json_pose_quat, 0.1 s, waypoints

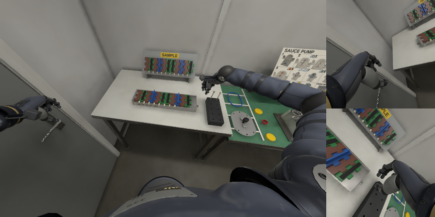R 602 -397 160, -4 -4 -100, 99 -12 -4, 22, tips 15 28 125, 24 65 125, 6 66 125, -10 40 66, -21 39 59. L 479 375 286, 26 0 -97, -97 0 -26, 29, tips 15 -17 125, 15 -77 125, 6 -44 74, -10 -40 66, -22 -39 60. Base. Head -11 52. Camera 124 -15 664, 60 -12 -79, -19 -98 0
{"right": {"position": [0.602, -0.397, 0.160], "rotation": [0.001, -0.749, -0.662, 0.028], "gripper": 0.022, "thumb": [0.015, 0.028, 0.125], "index": [0.024, 0.065, 0.125], "middle": [0.006, 0.066, 0.125], "ring": [-0.010, 0.040, 0.066], "little": [-0.021, 0.039, 0.059]}, "left": {"position": [0.479, 0.375, 0.286], "rotation": [0.092, -0.700, 0.702, -0.093], "gripper": 0.029, "thumb": [0.015, -0.017, 0.125], "index": [0.015, -0.077, 0.125], "middle": [0.006, -0.044, 0.074], "ring": [-0.010, -0.040, 0.066], "little": [-0.022, -0.039, 0.060]}, "base": [0.000, 0.000, 0.000], "head": [-0.196, 0.908]}

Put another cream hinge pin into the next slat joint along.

{"right": {"position": [0.613, -0.463, 0.164], "rotation": [0.048, -0.810, -0.582, -0.061], "gripper": 0.023, "index": [0.024, 0.066, 0.126], "little": [-0.021, 0.039, 0.060]}, "left": {"position": [0.479, 0.375, 0.287], "rotation": [0.089, -0.699, 0.703, -0.092], "gripper": 0.028, "thumb": [0.015, -0.017, 0.124], "little": [-0.021, -0.040, 0.059]}, "head": [-0.191, 0.908]}
